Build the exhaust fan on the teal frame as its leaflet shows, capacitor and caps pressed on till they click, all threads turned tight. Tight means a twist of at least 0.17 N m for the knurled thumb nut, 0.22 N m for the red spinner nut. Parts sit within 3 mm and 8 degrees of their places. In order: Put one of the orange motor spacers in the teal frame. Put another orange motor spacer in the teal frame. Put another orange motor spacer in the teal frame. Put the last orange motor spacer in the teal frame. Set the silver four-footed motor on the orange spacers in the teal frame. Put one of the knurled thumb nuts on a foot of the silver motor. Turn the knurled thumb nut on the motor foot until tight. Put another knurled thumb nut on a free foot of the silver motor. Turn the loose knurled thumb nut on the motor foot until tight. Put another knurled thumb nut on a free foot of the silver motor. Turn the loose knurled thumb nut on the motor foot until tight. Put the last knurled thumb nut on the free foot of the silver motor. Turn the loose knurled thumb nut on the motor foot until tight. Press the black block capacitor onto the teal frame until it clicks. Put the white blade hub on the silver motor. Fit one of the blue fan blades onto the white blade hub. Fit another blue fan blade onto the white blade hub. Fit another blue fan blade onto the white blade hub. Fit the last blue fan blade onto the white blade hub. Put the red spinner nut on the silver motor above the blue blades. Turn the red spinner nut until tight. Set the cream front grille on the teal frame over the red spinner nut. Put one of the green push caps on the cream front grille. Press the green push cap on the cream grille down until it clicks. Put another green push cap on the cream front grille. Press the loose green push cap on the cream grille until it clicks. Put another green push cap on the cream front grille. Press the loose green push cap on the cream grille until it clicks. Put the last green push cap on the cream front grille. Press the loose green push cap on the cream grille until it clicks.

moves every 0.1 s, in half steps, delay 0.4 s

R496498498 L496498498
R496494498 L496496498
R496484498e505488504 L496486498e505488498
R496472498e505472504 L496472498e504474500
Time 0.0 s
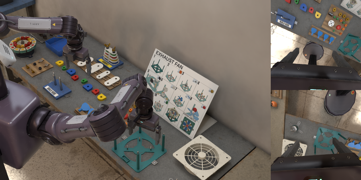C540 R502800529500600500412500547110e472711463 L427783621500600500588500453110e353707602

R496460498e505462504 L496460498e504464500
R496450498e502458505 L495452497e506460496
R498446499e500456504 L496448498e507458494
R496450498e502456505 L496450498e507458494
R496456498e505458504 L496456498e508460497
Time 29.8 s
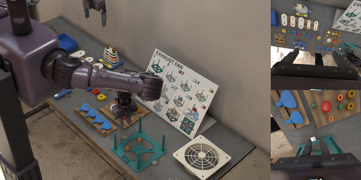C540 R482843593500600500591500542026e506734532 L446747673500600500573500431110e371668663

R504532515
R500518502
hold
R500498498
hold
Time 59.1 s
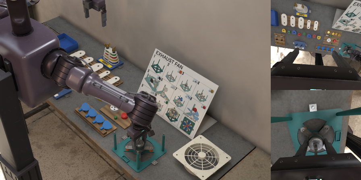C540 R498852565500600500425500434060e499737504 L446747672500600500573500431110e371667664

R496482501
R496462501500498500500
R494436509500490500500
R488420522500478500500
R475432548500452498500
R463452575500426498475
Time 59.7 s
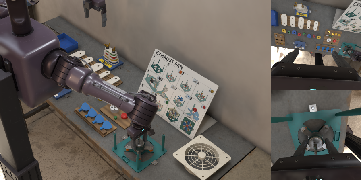C540 R498849564500600500425500433060e499737504 L446747672500600500573500431110e371668664

R460474588498412500500e526522586
R464490589498410500500
R473498587500412500500
R481498584500412500500
R493498584500410500500
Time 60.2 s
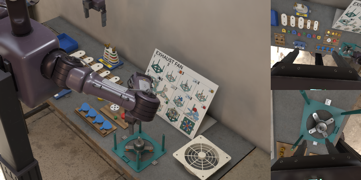C540 R492833577500600501461501408060e501735507 L446747672500600500573500431110e371668664

R504498584500412500500
R517498586502412500500e499490587
R530502586502410500500
R536514585500410498500
R537530580500414498500
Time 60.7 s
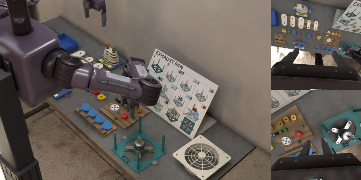C540 R488833601500600499544499410035e504739532 L446747672500600500573500431110e371667664

R530554562502434500500
R519570540502456500500
R509564518502476498500
R502544502
R499522496500498500500
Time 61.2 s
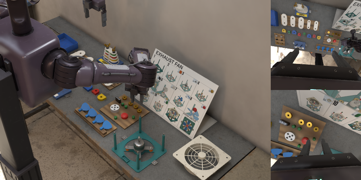C540 R497838624500600499596500471035e502738556 L446747672500600500573500431110e371667663

R499506496500500500500
hold
hold
hold
hold
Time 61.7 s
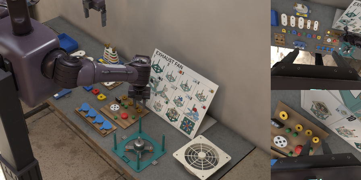C540 R499851628500600500599500487035e496743564 L446747672500600500573500431110e370667664

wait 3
R496512497
R496526497
R496526497
R498518498
R498512498
R498508498
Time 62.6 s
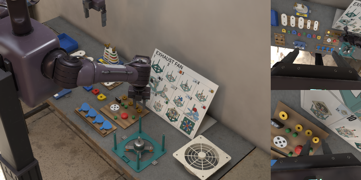C540 R499852628500600500599500486035e496744565 L446747672500600500573500431110e371667664

hold
hold
R496498499500500500475
hold
R498498498
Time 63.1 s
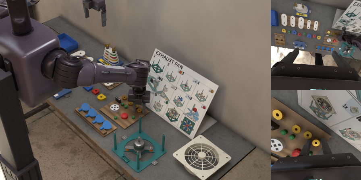C540 R499857628500600500599500486035e494747566 L446747672500600500573500431110e371667664

hold
hold
hold
hold
hold
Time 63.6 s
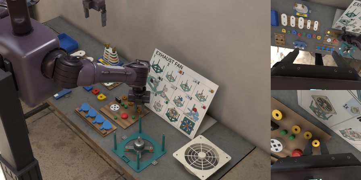C540 R499858628500600500599500486024e494747566 L446747672500600500573500431110e371667664

R498480498
R498458498
R499432496500498500500
R498412489500496500500
R498394477500490500500
R497386461500482500500
R498402431498468500500
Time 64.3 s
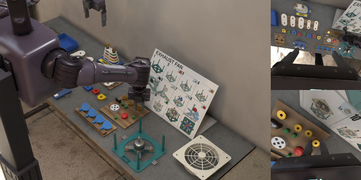C540 R499852628500600500599500486024e495745565 L446747672500600500573500431110e371667664

R496428404498452500500
R496464384500442502500
R498492374500438502500
R498516374498440500500
R498538384498444500500
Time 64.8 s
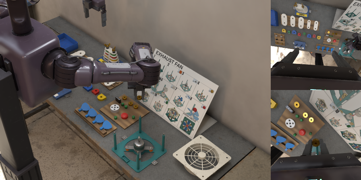C540 R499825617501600500600499507024e505731550 L446747672500600500573500431110e371667664

R495572412498456500500e491506446
R496596442500470500500
R499592471500484500500
R498574487500494500500
R497550495
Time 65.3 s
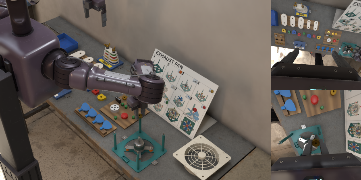C540 R498828584500600500582500558024e506726520 L446747672500600500573500431110e371667664

R496530497
R496514499
hold
hold
hold
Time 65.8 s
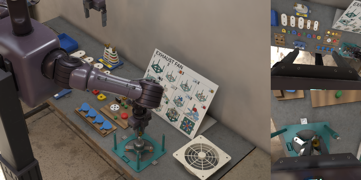C540 R498849578500600500575500566024e505732520 L446747672500600500573500431110e371668664

hold
hold
R498496502
hold
hold
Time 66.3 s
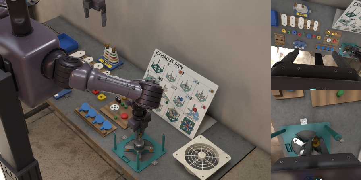C540 R498850578500600500575500566024e505733520 L446747672500600500573500431110e371668663

R498498500
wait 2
R498500500
R498506500
R498508500
R498506500
R498504500
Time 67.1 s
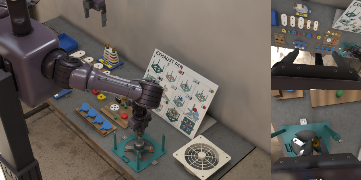C540 R498850578500600500575500566024e505733521 L446747672500600500573500431110e371668663

hold
R498500502
hold
R496500501
R496498499
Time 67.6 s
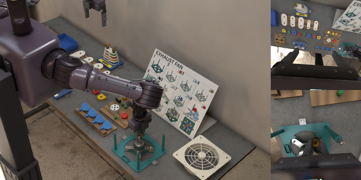C540 R499852578500600500575500566024e505734521 L446747672500600500573500431110e371668663

R496498497
hold
R498498498
R500498500
hold
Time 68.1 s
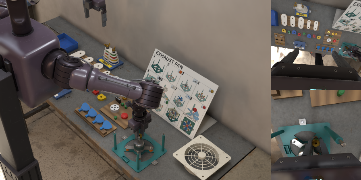C540 R498852579500600500575500566024e505734522 L446747672500600500573500431110e371668663

R498500502
R498502502
R498502500
R498504500
R498504500
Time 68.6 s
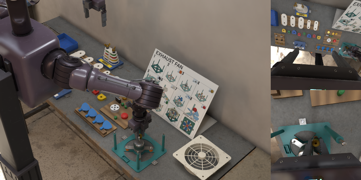C540 R498852578500600500575500566024e505734521 L446747672500600500573500431110e371668663

R498504500
hold
hold
hold
hold
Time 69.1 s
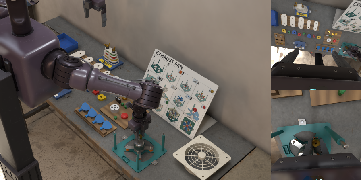C540 R498854578500600500575500566024e505735522 L446747672500600500573500431110e371668663

R498500500500510500500
R498500500500546500500
R498500500500584500500
R498500500500602500500
R498500500500604500500
R498500500500604500500
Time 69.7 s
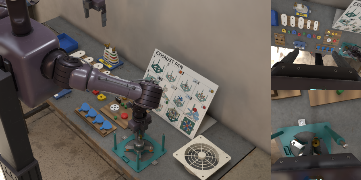C540 R498854578500600500580500560024e505735522 L446747672500600500573500431110e371668663

R498500500500604500500e496510497
R498500500500604500500
R498500500500598500510
R498498500500564500507
R498496500500520500500
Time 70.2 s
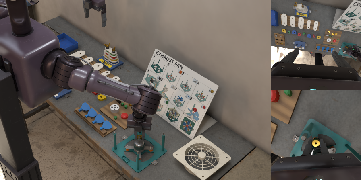C540 R498854578500600500595500470024e503739519 L446747672500600500573500431110e371668663

R498496500500462500500
R498496500500414500500
R496498499500394500500
R496498501500392500500e507486517
R498498502500392500500
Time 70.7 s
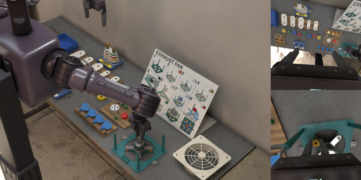C540 R498854578500600500567500426028e502741518 L446747672500600500573500431110e371668663

R498498500500392500500
R496498497500392500500
R498498500500398500490
R498498500500432500500
R496498499500478500500
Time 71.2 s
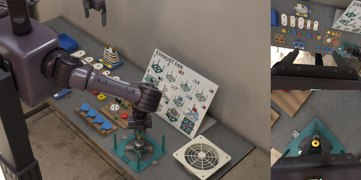C540 R499854579500600500599500516031e504737520 L446747672500600500573500431110e371667664

R496498499500538500500
R498498500500586500500e498508498
R498498502500606498500
R498498502500608498500
R498498502502608500495
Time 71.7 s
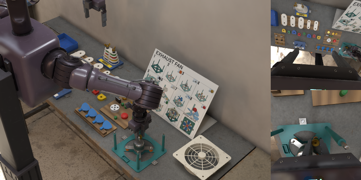C540 R498854578500600500575500566024e504735522 L446747672500600500573500431110e371667664

R498498502502610500500
R498498502500610500500
R498498502500602500510
R500498500500566500507e500502502
R500498500500522500500
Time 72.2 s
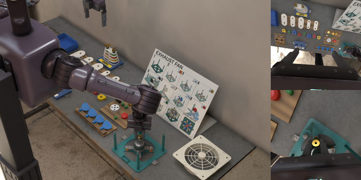C540 R498854578500600500596500473024e503739519 L446747672500600500573500431110e371668663

R500498500500462498500
R500498500500414498500
R496498499500394500500
R496498499500390500500
R496498499500392500500
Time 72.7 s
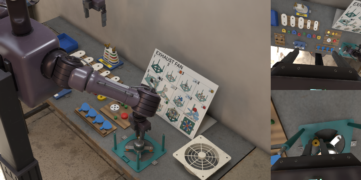C540 R498854579500600500567500426029e502740518 L446747672500600500573500431110e371667664

R496498499500392500500
R496498499500390500500e507486517
R498498500500398500490
R498498500500434500500
R498498500500480500500
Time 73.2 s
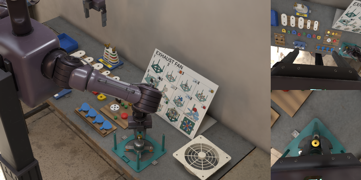C540 R498854579500600500599500516031e503738520 L446747672500600500573500431110e371667664

R496498499500538500500
R496498499500584500500
R498500502500604498500
R498500502500608498500
R498498502500610500495e496510497
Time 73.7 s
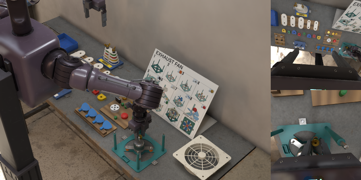C540 R499854579500600500576500565029e505735522 L446747672500600500573500431110e371667664

R498498500500610500500
R498498500500608500500
R498498500500602500510
R498498500500568498507
R500498500500522498500
